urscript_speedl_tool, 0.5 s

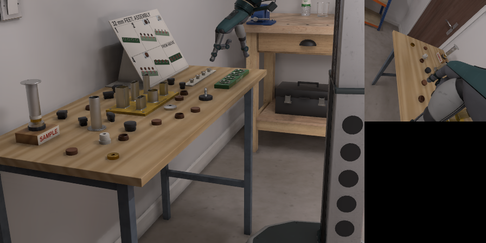R 133 302 1518, 0 100 0, -92 0 -39, 71, tips 15 -12 123, 15 105 124, 6 44 76. Base. Camera 504, -1 32 95, 100 4 0

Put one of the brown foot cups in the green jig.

speedl(in_tool([-0.052, 0.073, 0.072, 0.00, 0.00, 0.17]), a=5)
rq_move(165)
set_thumb([0.001, 0.053, -0.028])
set_index([0.002, -0.052, -0.033])
set_middle([0.000, 0.000, 0.000])
set_base([0.000, 0.000, 0.000])
